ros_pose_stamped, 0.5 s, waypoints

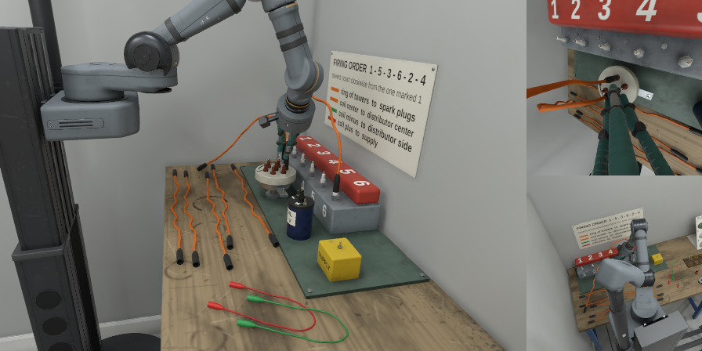R 573 -7 179, 11 57 -82, 76 -58 -30, 20. Base. Camera 174 -991 515, 29 88 -37, 95 -31 3
pose: {position: {x: 0.5726, y: -0.0072, z: 0.1790}, orientation: {x: -0.871, y: -0.387, z: -0.171, w: 0.249}}
gripper: {position: 0.0199}
base: {forward: 0.0000, left: 0.0000, turn_left: 0.000}

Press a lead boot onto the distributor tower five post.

pose: {position: {x: 0.5730, y: -0.0070, z: 0.1732}, orientation: {x: -0.871, y: -0.387, z: -0.175, w: 0.248}}
gripper: {position: 0.0091}
base: {forward: 0.0000, left: -0.0004, turn_left: -0.001}
